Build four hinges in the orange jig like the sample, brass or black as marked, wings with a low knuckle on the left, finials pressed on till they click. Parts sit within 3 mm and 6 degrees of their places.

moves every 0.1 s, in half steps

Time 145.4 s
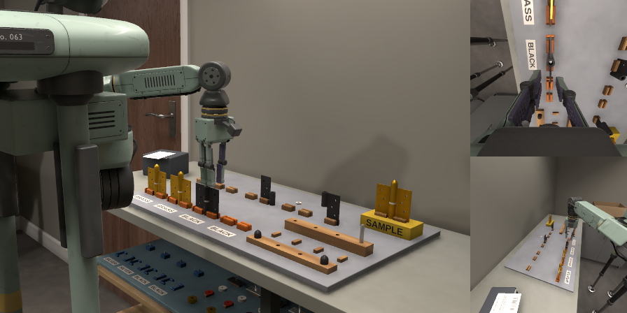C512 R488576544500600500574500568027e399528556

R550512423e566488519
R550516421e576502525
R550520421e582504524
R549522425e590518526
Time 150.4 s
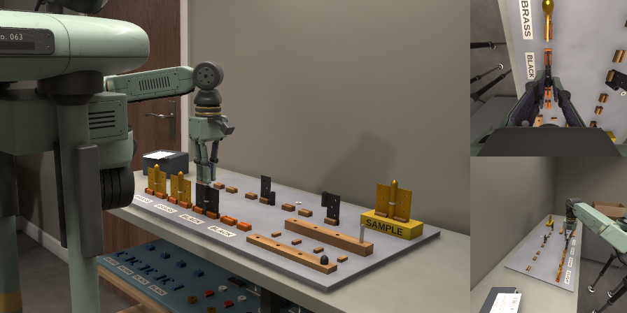C512 R482576552500600500574500568013e394533555

R500500500
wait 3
R498502500
R498504500
R498508500
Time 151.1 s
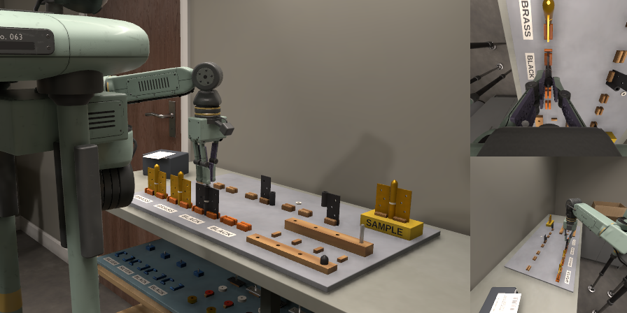C512 R482577552500600500574500568013e393534555

R500512500
R500512500
R500508500
hold
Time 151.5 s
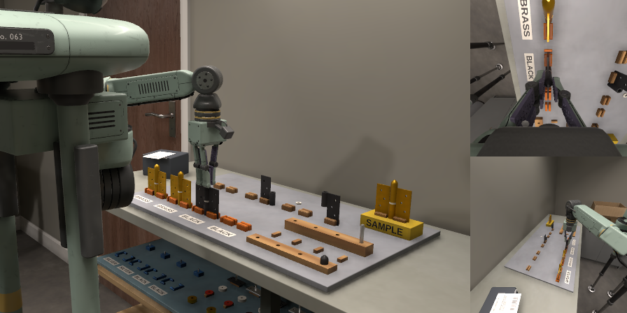C512 R482578552500600500574500568013e393535555

R500502500500500500510
R500502500500500500506
hold
hold
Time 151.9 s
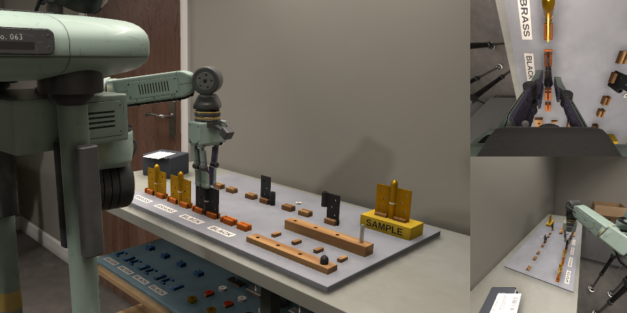C512 R482579552500600500574500568020e393535555

hold
hold
R500482500
R500466500500500500480
R500472500
